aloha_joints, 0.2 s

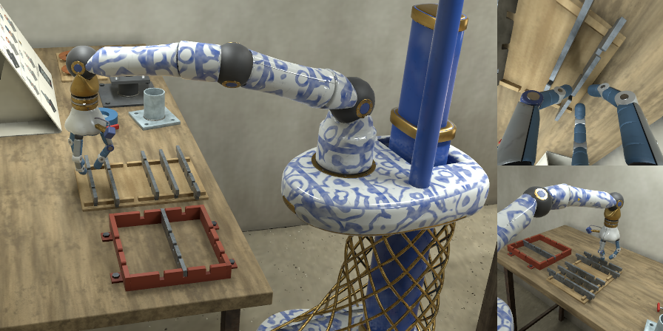R joints -5 65 -54 49 47 82 -25, 663 -158 911, 1 -1 -100, 99 -14 1, 29, tips 0 -23 146, 19 11 146, -19 11 146. Torso joints 499. Base. Camera 1055 1457 1780, -40 -79 -46, -90 42 5
[-0.087, 1.136, -0.936, 0.863, 0.826, 1.427, -0.433, 0.20, 0.000, -0.023, 0.146, 0.019, 0.011, 0.146, -0.019, 0.011, 0.146, 0.499, 0.000, 0.000, 0.000]

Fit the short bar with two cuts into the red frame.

[-0.092, 1.149, -0.924, 0.887, 0.829, 1.392, -0.443, 0.21, 0.000, -0.023, 0.146, 0.020, 0.011, 0.146, -0.020, 0.011, 0.147, 0.499, 0.000, 0.000, 0.000]
